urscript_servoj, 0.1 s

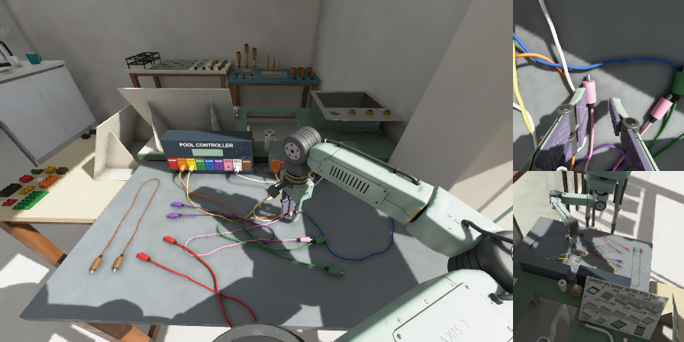R joints 73 97 -81 119 99 -94 109, 636 -98 32, 2 -2 -100, -89 -46 0, 27. Torso joints 595. Base. Camera 241 2 516, 78 2 -63, 2 -100 0
servoj([1.2786, 1.6970, -1.4152, 2.0811, 1.7319, -1.6483, 1.9074])
rq_move(197)
set_torso([0.595])
set_base([0.000, 0.000, 0.0000])

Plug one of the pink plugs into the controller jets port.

servoj([1.3164, 1.7044, -1.4171, 2.1288, 1.7449, -1.6410, 2.0482])
set_base([0.000, 0.000, 0.0002])
